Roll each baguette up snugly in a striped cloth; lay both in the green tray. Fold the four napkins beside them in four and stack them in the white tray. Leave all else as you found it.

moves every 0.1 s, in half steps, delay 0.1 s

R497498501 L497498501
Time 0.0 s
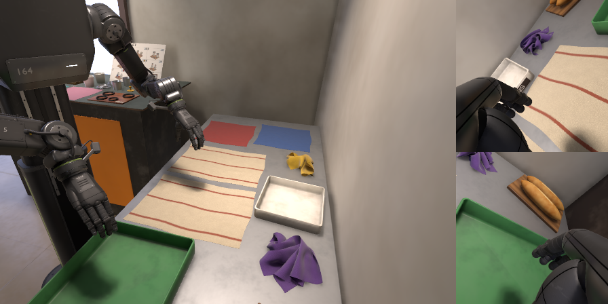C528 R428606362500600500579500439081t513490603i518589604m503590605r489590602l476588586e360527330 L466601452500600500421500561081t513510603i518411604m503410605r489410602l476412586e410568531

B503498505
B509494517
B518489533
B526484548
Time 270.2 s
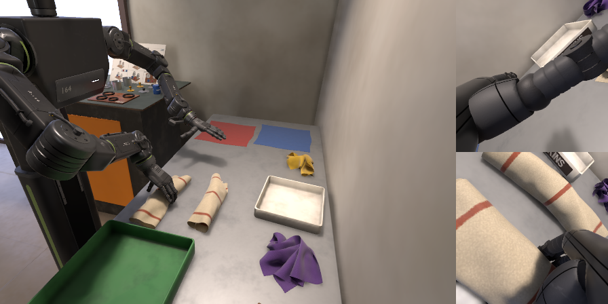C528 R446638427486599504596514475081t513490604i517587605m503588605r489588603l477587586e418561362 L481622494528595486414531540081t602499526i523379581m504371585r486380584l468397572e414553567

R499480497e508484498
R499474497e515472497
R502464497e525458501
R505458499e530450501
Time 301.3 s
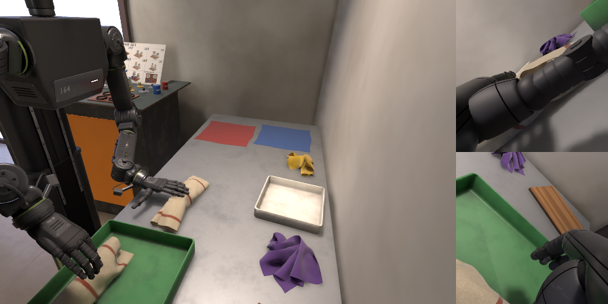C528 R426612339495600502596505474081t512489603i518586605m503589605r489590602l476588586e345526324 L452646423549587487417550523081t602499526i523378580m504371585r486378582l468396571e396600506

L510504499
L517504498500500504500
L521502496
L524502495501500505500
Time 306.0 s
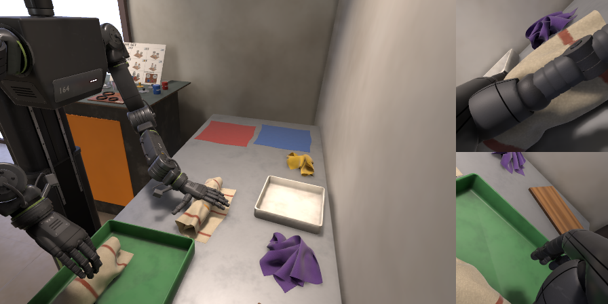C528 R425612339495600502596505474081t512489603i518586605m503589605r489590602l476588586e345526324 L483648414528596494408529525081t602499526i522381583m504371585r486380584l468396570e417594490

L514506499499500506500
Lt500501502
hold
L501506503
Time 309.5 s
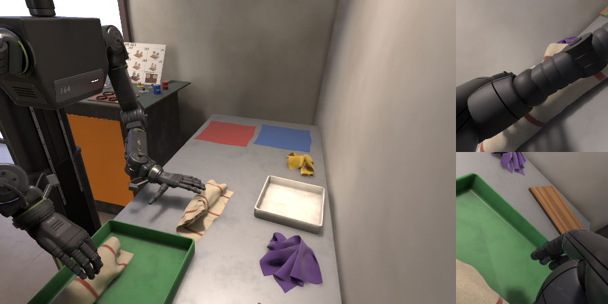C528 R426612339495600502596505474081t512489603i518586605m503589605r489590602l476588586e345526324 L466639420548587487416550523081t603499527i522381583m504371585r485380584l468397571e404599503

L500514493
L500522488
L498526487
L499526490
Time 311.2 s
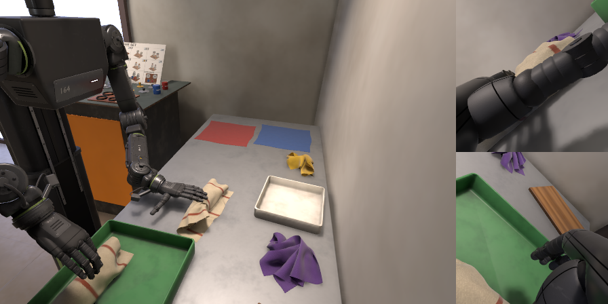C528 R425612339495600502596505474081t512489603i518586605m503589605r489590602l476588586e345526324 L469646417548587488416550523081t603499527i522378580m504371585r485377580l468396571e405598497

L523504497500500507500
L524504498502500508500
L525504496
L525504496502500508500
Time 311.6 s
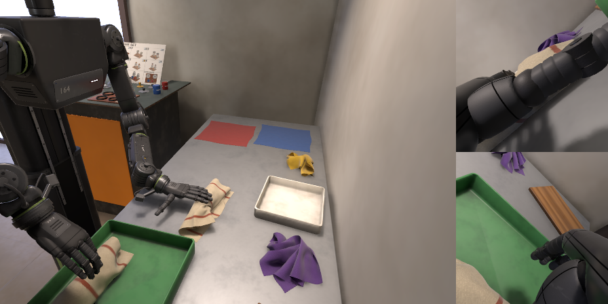C528 R425612339495600502596505474081t512489603i518586605m503589605r489590602l476588586e345526324 L472646415547588488415548523081t603499527i522378580m504371585r486378581l468395569e408598495

L523506497
L520506498500500507500
hold
hold
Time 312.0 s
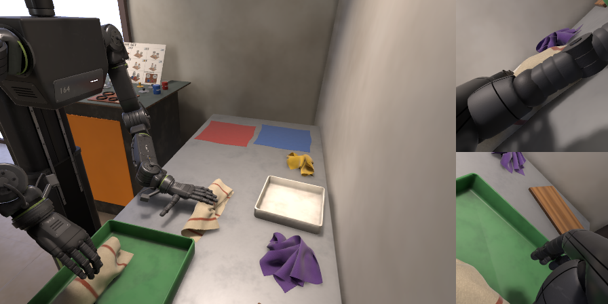C528 R425612339495600502596505474081t512489603i518586605m503589605r489590602l476588586e345526324 L476646414545589489414546523081t603499527i522378580m504371585r486378582l468395569e410597493

hold
hold
hold
L508508502501500505500
L513508501
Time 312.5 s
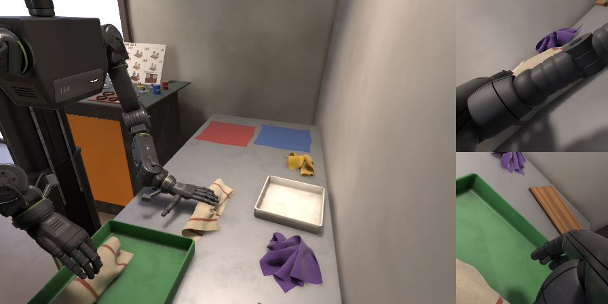C528 R425612339495600502596505474081t512489603i518586605m503589605r489590602l476588586e345526324 L477646414544589489414546523081t603499527i522378580m504371585r486379582l468394569e410597493

L520508498502500508500e522492490
L524508498501500510500
L527508497501500510500
L527510497501500510500
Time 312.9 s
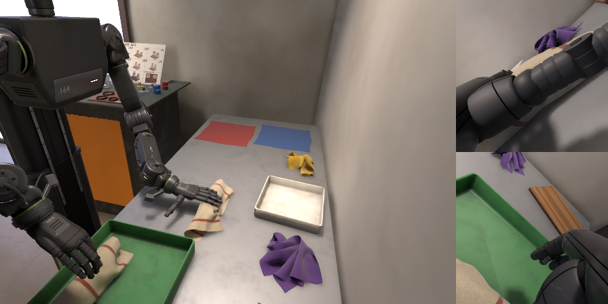C528 R425612339495600502596505474081t512489603i518586605m503589605r489590602l476588586e345526324 L480646413542590489413544524081t603499527i522378580m504371585r485379582l468395569e413596492

L528512496501500510500
L528512496503500511500
L527512497503500511500
L525514496503500511500
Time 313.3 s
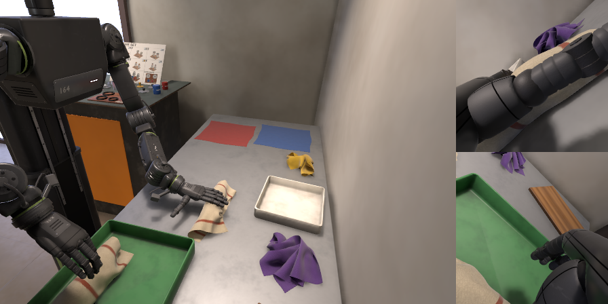C528 R425612339495600502596505474081t512489603i518586605m503589605r489590602l476588586e345526324 L484645412540591490412541524081t603499527i522377579m504371585r485379582l467395569e416595489

L523516497501500510500
L520512498501500510500
L514512499
L508512502i500503504
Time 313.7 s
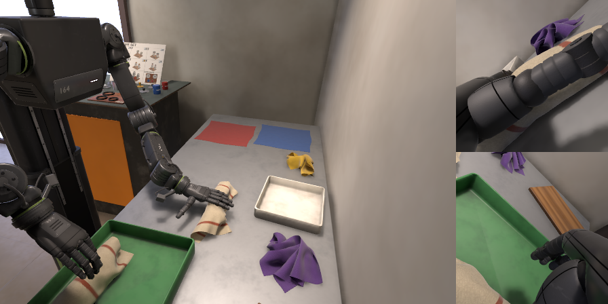C528 R425612339495600502596505474081t512489603i518586605m503589605r489590602l476588586e345526324 L488646411536593491410538524081t603499527i522378580m504371585r485379583l468395570e419593487

hold
hold
hold
L506512501
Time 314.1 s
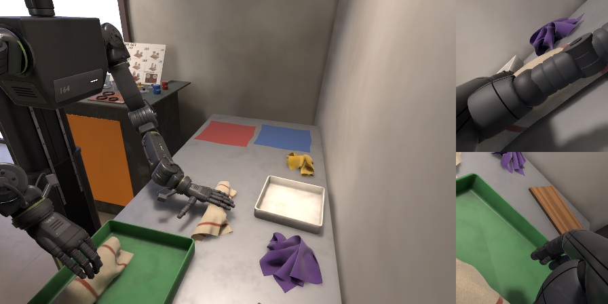C528 R425612339495600502596505474081t512489603i518586605m503589605r489590602l476588586e345526324 L488646411536593491410537524081t603499527i522378580m504371585r485380583l468395570e419593486

L513512501501500505500
L520510498502500508500
L523508497504500509500i500505505
L523510497503500511500i500504505
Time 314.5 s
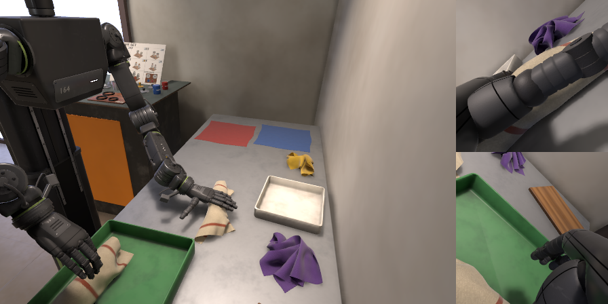C528 R425612339495600502596505474081t512489603i518586605m503589605r489590602l476588586e345526324 L491646410534593491410535524081t603499527i522378580m504371585r485380584l468396571e420592485

L524510498i500504504e529480482
L525510496502500508500e533478483
L525512496502500508500e534476481
L525512496504500509500i501501501e531478479
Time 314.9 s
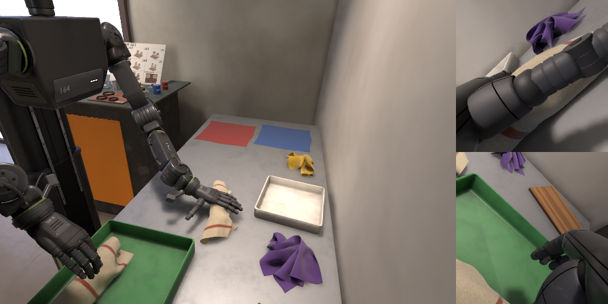C528 R425612339495600502596505474081t512489603i518586605m503589605r489590602l476588586e345526324 L495647409531595492408532525081t603499527i522381583m504371585r485380584l468396571e424590483

L523514497504500509500e528478477
L523516497504500509500e526478476
L520516498e522478478
L515518502503500506500
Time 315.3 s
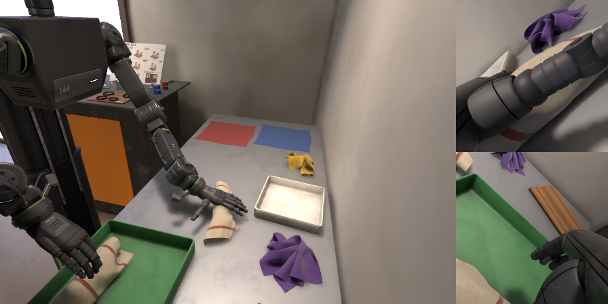C528 R425612339495600502596505474081t512489603i518586605m503589605r489590602l476588586e345526324 L498647408527596492407528525081t603499527i522381583m504371585r485380584l468396571e429586480

hold
hold
hold
L501514505
L501510505e507496500
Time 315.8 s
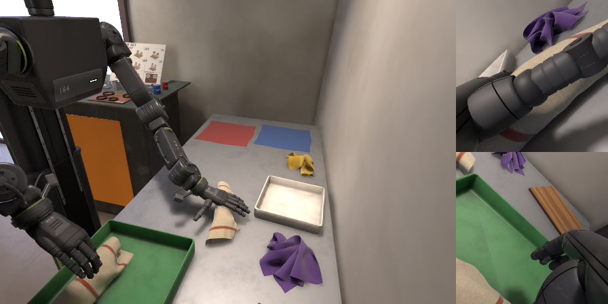C528 R425612339495600502596505474081t512489603i518586605m503589605r489590602l476588586e345526324 L499647408526596493407527525081t603499527i522381583m504371585r485380584l468396571e431584479

L500504504e510494506
L499494506e513496513
L497482512501502503500e513500526
L497468521501504503500
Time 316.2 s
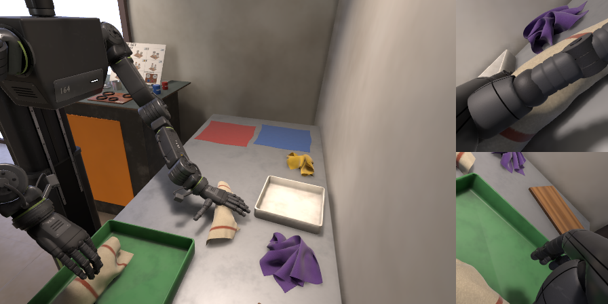C528 R426612339495600502596505474081t512489603i518586605m503589605r489590602l476588586e345526324 L499646408525596494407526525081t603499527i522382583m504371585r485380584l468396571e433584480

L498456536501510503500
L498450550501514505500
L503448567503518506500
L506448580502522508500
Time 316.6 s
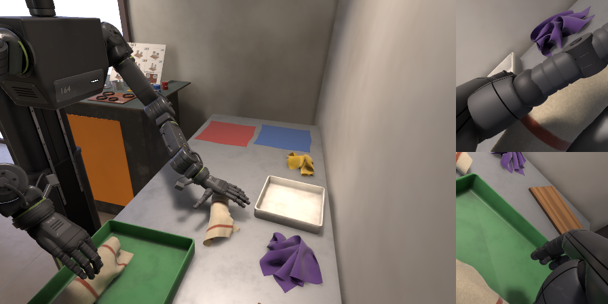C528 R426612339495600502596505474081t512489603i518586605m503589605r489590602l476588586e345526324 L499639414523597493408524530081t603499527i522382583m504371585r485380584l468396571e435585490

L506446592504526509500
L507444599504528509500
L506444601504528509500
L507448599506528510500
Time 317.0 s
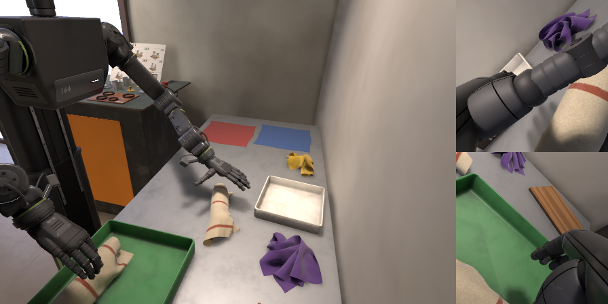C528 R426612339495600502596505474081t512489603i518586605m503589605r489590602l476588586e345526324 L500631429518598492412519544081t603499527i523382583m504371585r485380584l468396571e439582508

L506452592507530511500
L507456587507532511500
L504462579509532512500
L505466575511534513500
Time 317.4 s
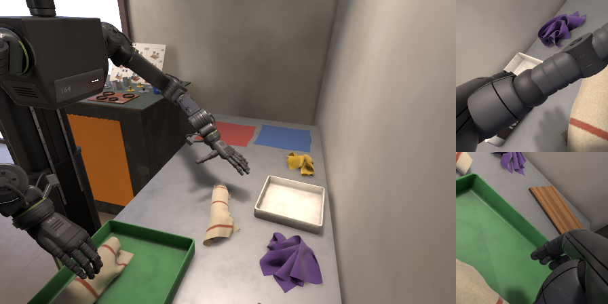C528 R426612339495600502596505474081t512489603i518586605m503589605r489590602l476588586e345526324 L501623444511599494420512559081t603499527i523382583m504371585r485380584l468396571e443574525

L503470567512534514500
L505474563512536514500
L502476559512534514500
L504476556511532513500
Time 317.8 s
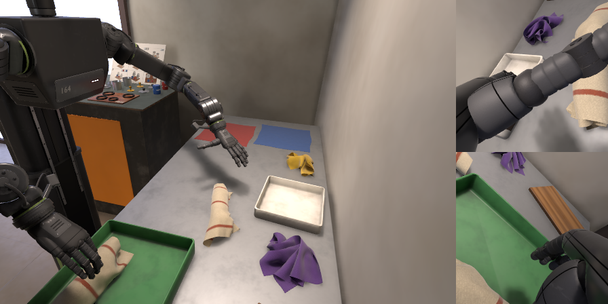C528 R426612339495600502596505474081t512489603i518586605m503589605r489590602l476588586e345526324 L501619455503600500433502574081t603499527i523382583m504371585r485380584l468396571e446564535

L504480549512528512500
L502482540508524510500
L499488530508518507500
L499490521504512505500
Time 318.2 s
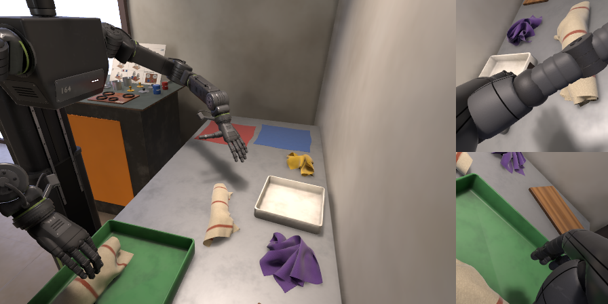C528 R426612339495600502596505474081t512489603i518586605m503589605r489590602l476588586e345526324 L502615463497600506446493584081t603499527i523382583m504371585r485380584l468396571e448557539

L499494513502508504500
hold
hold
hold
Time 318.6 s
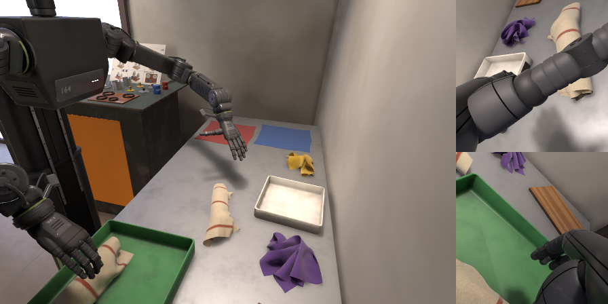C528 R426612339495600502596505474081t512489603i518586605m503589605r489590602l476588586e345526324 L502615465495600508450491586081t603499527i523382583m504371585r485380584l468396571e448556540

hold
Lt491510527i496520516m500534518r504523516l508514514
Lt473516551i495531522m500538520l508515514
Lt450514561i496524516m500526512l506511510
Lt429504548m500512503r501511505l502503502
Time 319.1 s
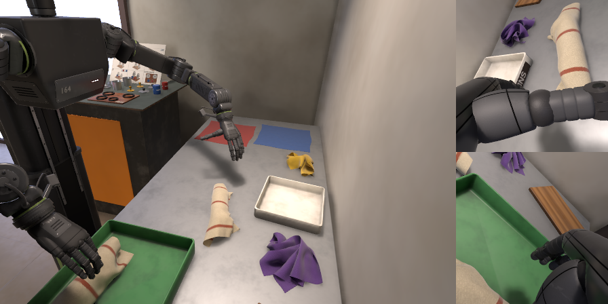C528 R426612339495600502596505474081t512489603i518586605m503589605r489590602l476588586e345526324 L502615465495600508450491586081t586512566i518404601m504403604r489400598l475409583e448556540

Lt440496527r500508503l501502502
hold
Li500501500
Lt493499500
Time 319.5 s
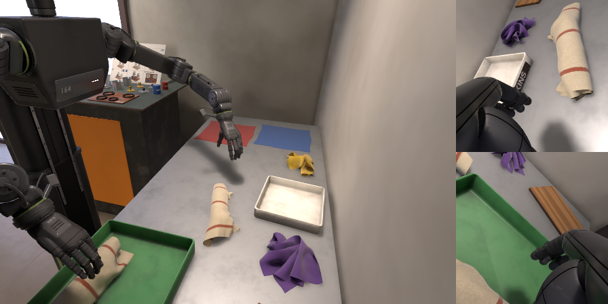C528 R426612339495600502596505474081t512489603i518586605m503589605r489590602l476588586e345526324 L502615465495600508450491586081t518511603i518410604m504410605r489409602l476412586e448556540

hold
Lt497500500
hold
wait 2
R505498508t500501501i500501500r500498500l500499501
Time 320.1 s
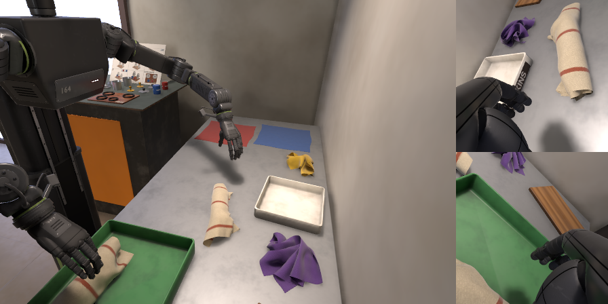C528 R426612339495600502596505474081t512489603i518586605m503589605r489590602l476588586e345526324 L502615465495600508450491586081t513511603i518411604m504410605r489409602l476412586e448556540

R511498516500498500500t500506502i500499500m500498500
R525500529498496499500t500502501i500502500
R538500541498494499500
R553502557499494497500
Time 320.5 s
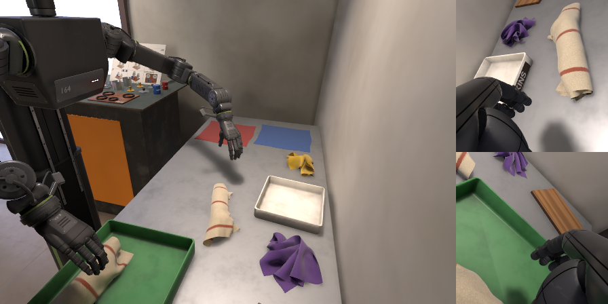C528 R428612342495600501597505475081t513492604i518587605m503588605r489588602l476587586e347527324 L502615465495600508450491586081t513511603i518411604m504410605r489409602l476412586e448556540

R566502569499492497500e581528492
R573502578499492497500
R577500582499492497500
R579500586500492496500
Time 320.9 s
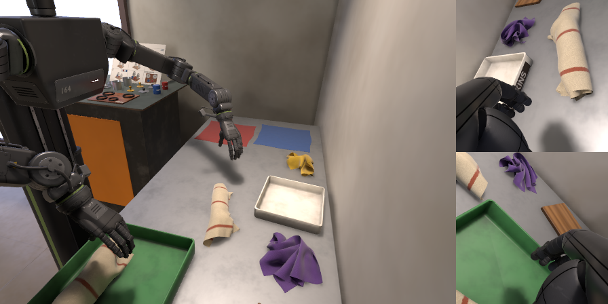C528 R439613353496600501598504479081t513491604i517585605m503588605r489588602l476587586e359532322 L502615465495600508450491586081t513511603i518411604m504410605r489409602l476412586e448556540

R579502586500490496500
R579502586499490495500
R579502586499490495500e607528528
R579502586500490496500
